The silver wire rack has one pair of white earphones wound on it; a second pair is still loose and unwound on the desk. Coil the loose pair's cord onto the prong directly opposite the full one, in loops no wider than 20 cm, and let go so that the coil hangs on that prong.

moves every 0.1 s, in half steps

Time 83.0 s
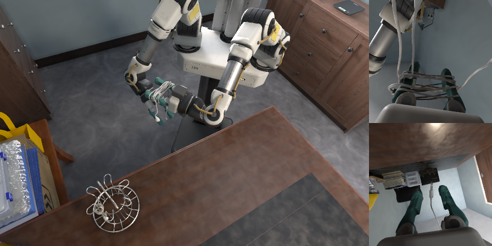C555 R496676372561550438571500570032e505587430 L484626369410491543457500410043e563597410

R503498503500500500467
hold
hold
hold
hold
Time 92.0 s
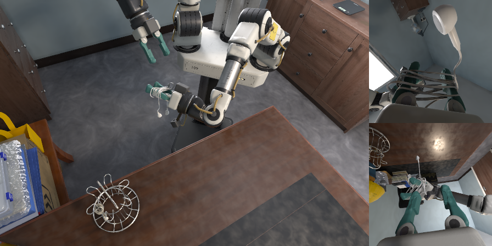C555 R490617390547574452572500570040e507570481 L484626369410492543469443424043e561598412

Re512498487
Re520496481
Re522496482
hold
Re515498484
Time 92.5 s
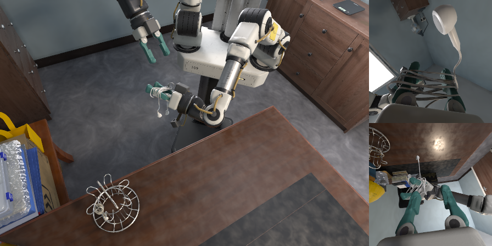C555 R490617390547574452572500570040e511570479 L484626369410492543469443424043e561598412

hold
Re515500484
hold
R501498502500500500500e515500486
Re515500484
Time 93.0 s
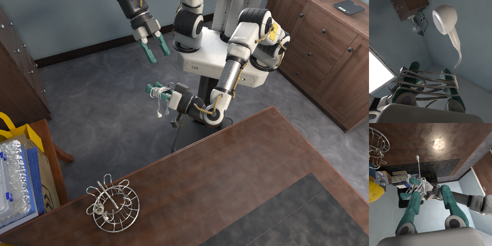C555 R490617390547574452571500570040e515570476 L484626369410492543469443424043e561598412

hold
Re510500486
hold
Re515500486
Re518502482
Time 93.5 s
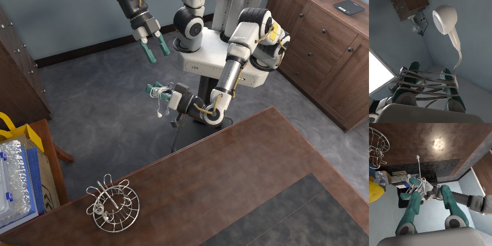C555 R490617390547574452571500570040e519570473 L484626369410492543469443424043e561597412

R502502501500504500500 L504506501
R503506497502510501500 L504518501
R502516494502520499500 L501540502
R503526490504530499500 L501564502
R502532486504536499500 L504578501
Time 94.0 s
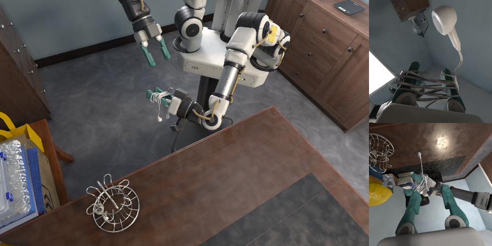C555 R490620388541575448580498560040e523570472 L484634369410491543469443424043e560601410

R502534486507538498500 L504584501
R504532487507538498500 L502584501
R503532489504538499500e527504500 L501586502
R502534488504538499500e523504501 L503588503
R502534488504538499500e511502503 L503586503
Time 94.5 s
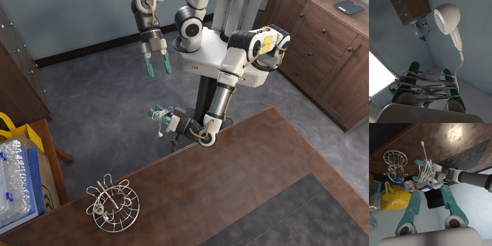C555 R490630384523577441595494529040e528571472 L484657369410491543469443424043e556614404

R504538487506538500500e505502504 L502582501
R509548484506538500500e505502497 L502582501
R512558483505538497500e502502488 L503568503
R514566481505540497500 L503550503
R515570479507540498500 L502526501
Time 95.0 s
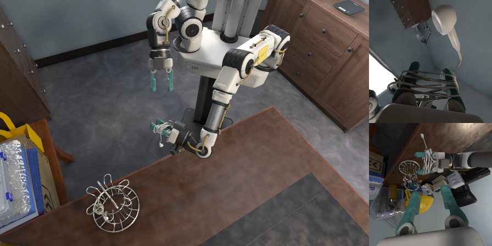C555 R491644379504580440599491495040e529571471 L484676369410491543469443424043e555628401

R516572482506538500500
R515564484504534499500 L501500502
R515552486502528499500 L501498502
R513542485502526499500e508506459
R512538487502522499500e537514453
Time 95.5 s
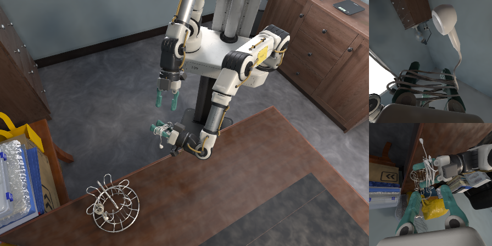C555 R494660374488583445594491466040e523571463 L484678369410492543469443424043e555629400

R511536491504518499500e547518456
R507524496502512501500e535514469
R504510501500506500500
R501500502
hold
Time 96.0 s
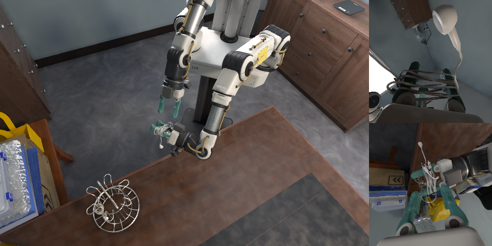C555 R496665372483583448590491457040e530574456 L484678369410492543469443424043e555629400

hold
hold
hold
R501496502
R502490499498500499500
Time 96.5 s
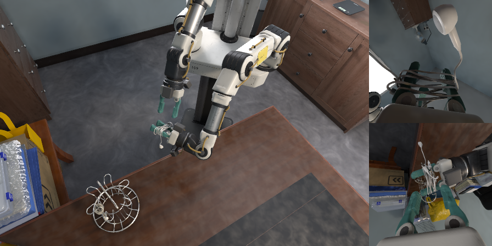C555 R495665372483583448590491457040e530574456 L484678369410492543469443424043e555629400

R506480493494498500500e500498508
R508470488487496500500e500498515
R510462482483496501500e497496518
R510454480481496501500e494494521
R509446478479496500500e489492524
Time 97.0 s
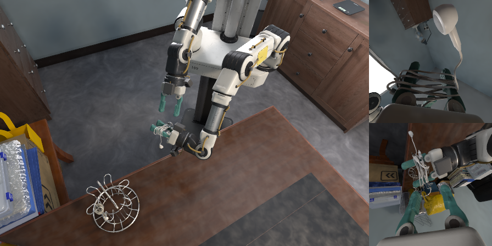C555 R497658368485577438591487461040e529573460 L484677369410492543469443424043e555629400

R508442480477496499500e484492526
R506442481475498499500e479492527
R503446484477498499500e472492525
R498456487482500499500e467492519
R495466490484504497500e462492516
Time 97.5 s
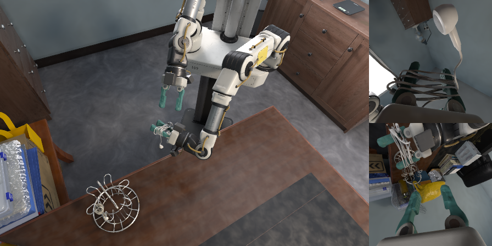C555 R498644363487564425592479466040e525571467 L484677369410492543469443424043e555629400

R491478495490506499500e460494509
R490494499496506499500e460496502
R489508501501506498500e464498495
R490524505507506498500e466500488
R493536510513504500500
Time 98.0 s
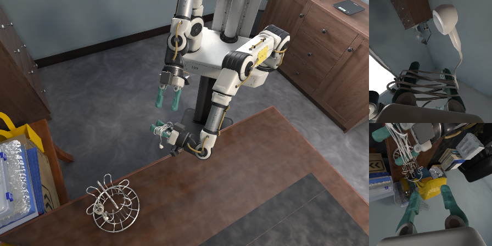C555 R495645362484563424589477462040e516570467 L484678369410492543469443424043e555629400

R495544515517504499500
R499550518521502500500e482504476
R502552521523500501500e489506474
R508552521523498501500e496506472
R506546523522498503500e499506475
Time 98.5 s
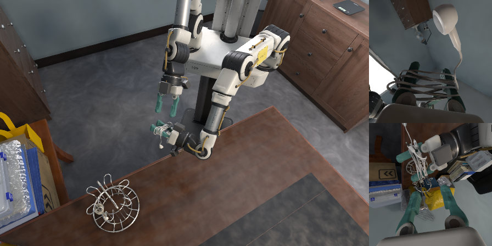C555 R494658367483575436589483457040e512571461 L484678369410492543469443424043e555629400

R506540521520498502500e501504477
R507534519516498503500e502504480
R506524516512498502500e503504484
R507518512510498501500e503502489
R506510508
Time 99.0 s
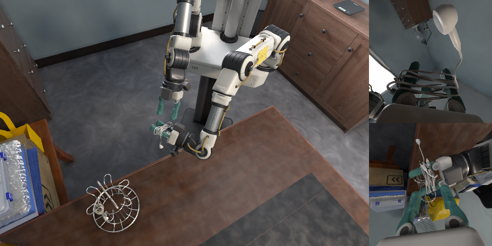C555 R495666371483583447590490457040e512572457 L484678369410492543469443424043e555629400

R503504505504500501500
hold
hold
R502500501500500500497
R500510494
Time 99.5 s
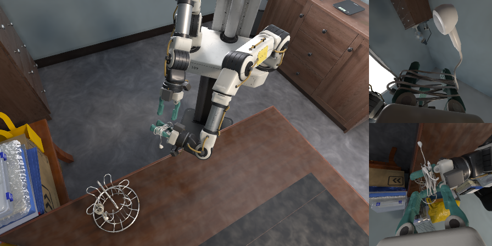C555 R495667371483584448590491457040e512572457 L484678369410492543469443424043e555629400

R497522489498500499493
R497534482
R494540477
R494536479
R494528484
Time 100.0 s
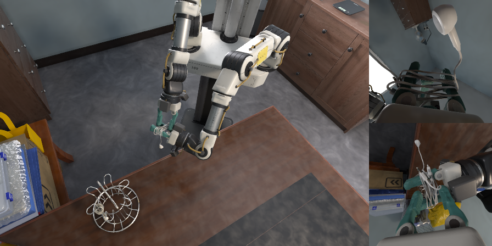C555 R493676365483584448590491457033e513575446 L484678369410492543469443424043e555629400

R497520489
R500514494
R501506498
hold
hold
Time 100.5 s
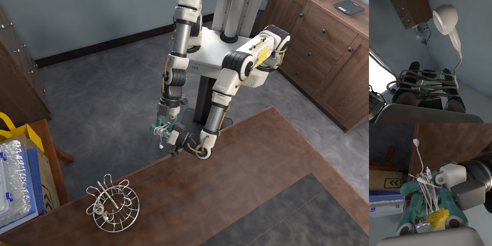C555 R493679364483583448590491457033e514577442 L484678369410492543469443424043e555629400

R501500502500500500491
hold
hold
R502498501
R502498501500500500476
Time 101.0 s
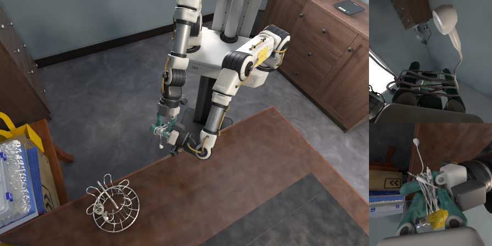C555 R493679364483584448590491457019e514577442 L484678369410492543469443424043e555629400

hold
hold
hold
hold
hold
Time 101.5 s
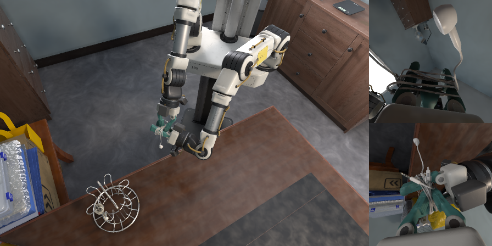C555 R493679364484584448590491457000e513577442 L484678369410492543469443424043e555629400

L501498502500500500490
R503494503
R503492505 L501498502500500500490
R503486505
R502482507 L501498502500500500490
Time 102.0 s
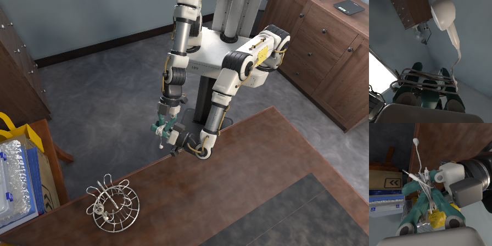C555 R493678364483584448590491457000e513577444 L484678369410492543469443424028e555629401

R504480507 L501498502500500500490
R506480508 L501498502499500502490
R505484506
R503488503 L504498501500500500500
hold
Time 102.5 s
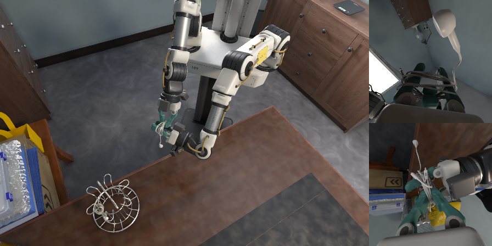C555 R493674365484584448590491457000e512575447 L484677369410491543469443424018e555629400

hold
L509498498
L516498496
L526498491
L536496486
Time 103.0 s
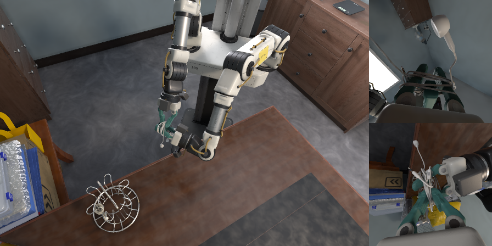C555 R493674365484584448590491457000e512575447 L488677367410491543469443424013e556628400

L543496484
L544498484
L559496478
L569496473
L572496469
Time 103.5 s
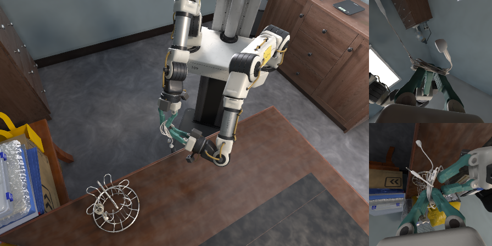C555 R494674365484584448590491457000e512575447 L501677361410492543469443424013e560627396

L550496480e527504479
L528496490e521500485
hold
hold
hold
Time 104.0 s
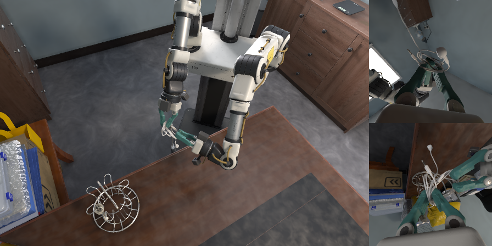C555 R494674365484584448590491457000e512575447 L505676359410491543469443424012e564627394

hold
hold
L508496500497500491500
L511490503493500483500
L515486505489498476500
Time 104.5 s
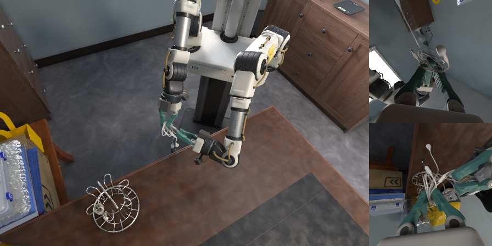C555 R494674365484584448590491457000e512575447 L506675360410499544465443426012e563623395

L520484504487498473500
L526486497489500480500
L533490489495500490500
L542492477
L554492466
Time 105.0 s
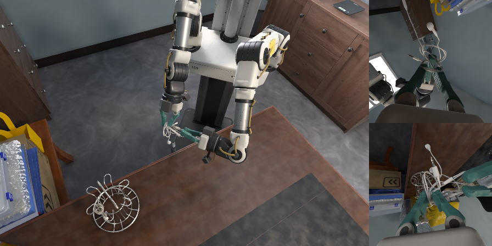C555 R496674364485583447590490458000e512575447 L511672359411511544458443429011e563616398

L562494460
L562494462e542506473
L552496468
hold
R501498502500500500500 L501498502500500500500
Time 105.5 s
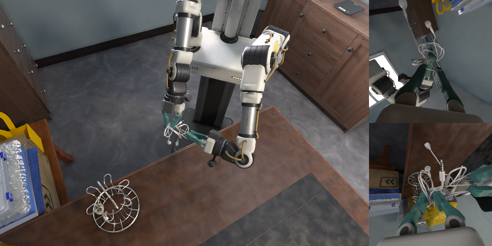C555 R498674363486583446591490460000e512575447 L515671356412511546456443430012e567617395

hold
L507498498
R496498505
hold
hold
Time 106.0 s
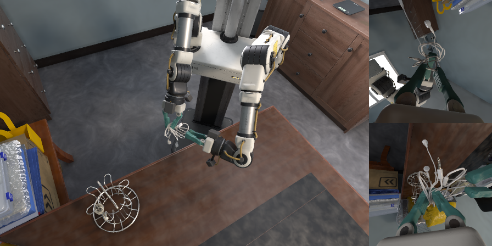C555 R498674362486583446591489461000e513576447 L514671356412510547456443430012e567617395

hold
hold
hold
hold
hold
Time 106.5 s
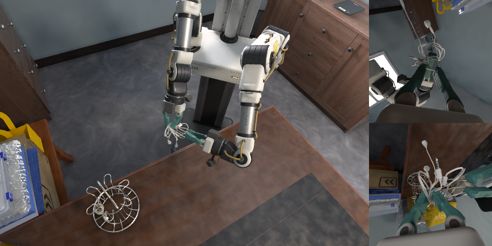C555 R498674362486583446591489461000e513576447 L514671356412510546457443430012e567617395

hold
hold
hold
hold
hold
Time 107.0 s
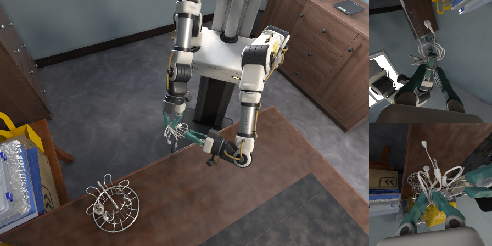C555 R498674362486583446591489461000e513576447 L514671356412510546457443430012e567617395

hold
hold
hold
hold
hold
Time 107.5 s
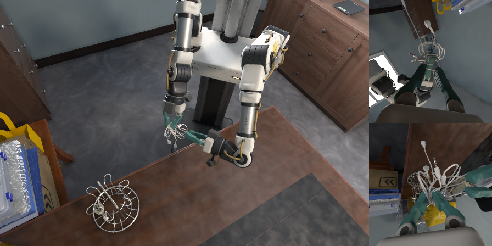C555 R498674362486583446591489461000e513576447 L514671356412510546456443430012e567617395

hold
hold
hold
hold
hold
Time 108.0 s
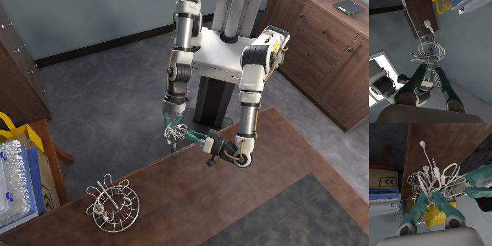C555 R498674362486583446591489461000e513576447 L514671356412510547456443430012e567617395

hold
hold
hold
hold
hold
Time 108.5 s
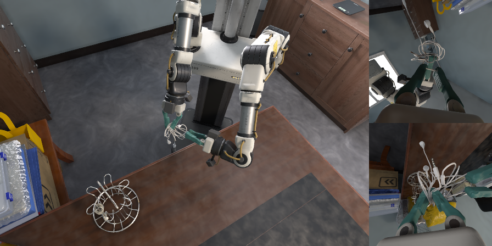C555 R498674362486583446591489461000e513576447 L514671356412510547456443430012e567617395

hold
hold
hold
L501498502
L494498507
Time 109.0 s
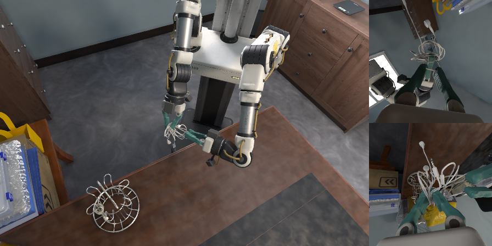C555 R498674363486583446591490461000e513576447 L514671357412510546456443430012e567617395

L488494511
L487490517
L490486520
L494484519
L497482518
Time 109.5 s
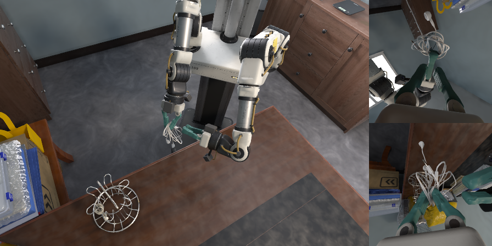C555 R497674363486583446591490460000e512576447 L511668360412511546457443430013e565613397

L497484516
L499488510
hold
hold
hold
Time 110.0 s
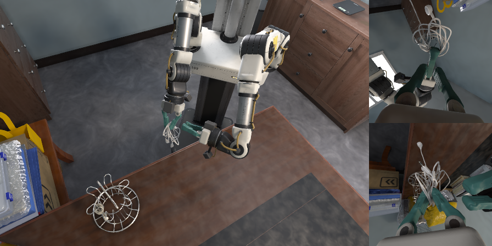C555 R497674363486583446591490460000e512576447 L511667362412511546457443430013e565611399

hold
hold
hold
hold
hold
